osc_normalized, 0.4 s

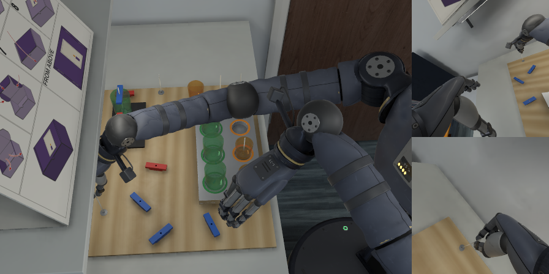R 768 -369 115, 0 0 -100, 100 -9 0, 0, tips 15 38 125, 16 54 126, 6 44 74, -10 40 65, -22 39 59. L 504 -83 344, 0 0 -100, -100 0 0, 96, tips 15 12 123, 21 -106 124, 4 -106 125, -13 -107 122, -28 -104 102. Camera 771 259 1140, -26 -52 -81, -89 45 0

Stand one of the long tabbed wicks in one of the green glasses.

[-0.001, -0.003, 0.021, 0.000, 0.000, 0.000, 1.00, 0.000, 0.000, 0.000, 0.000, 0.000, 0.000, 0.000, 0.001, -0.008, 0.000, 0.000, 0.000, 0.000, 0.000, 0.000, 0.000, 0.000, 0.000, 0.000, 0.000, 0.000, -1.00, 0.000, 0.000, 0.000, 0.000, 0.000, 0.000, 0.000, 0.000, 0.000, 0.000, 0.000, 0.000, 0.000, 0.000, 0.000]
